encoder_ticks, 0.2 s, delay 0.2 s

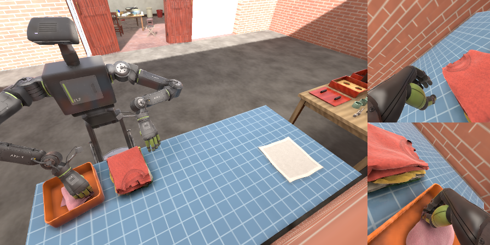R joints 89 41 -121 108 39 -36 71, 476 -109 811, -2 6 -100, 88 47 1, 0, tips 17 36 125, 21 51 126, 3 49 124, -13 47 121, -28 49 109. L joints 46 60 -54 134 30 -81 66, 449 221 932, 17 1 -99, -98 -2 -17, 26, tips 15 -26 124, 21 -67 125, 4 -68 125, -13 -68 121, -28 -70 109. Torso joints 407. Base. Camera 1016 139 1607, -66 32 -68, 44 90 0
3061,2514,672,3275,2491,1642,2860,0,17,36,125,21,51,126,3,49,124,-13,47,121,-28,49,109,2573,2732,1433,3569,2388,1124,2794,26,15,-26,124,21,-67,125,4,-68,125,-13,-68,121,-28,-70,109,407,0,0,2048

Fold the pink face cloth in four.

3122,2542,667,3318,2558,1630,2821,0,19,69,110,19,31,117,4,42,121,-13,47,121,-28,50,109,2573,2732,1433,3569,2388,1124,2794,26,15,-26,124,21,-67,125,4,-67,125,-13,-68,121,-28,-70,109,408,0,0,2048
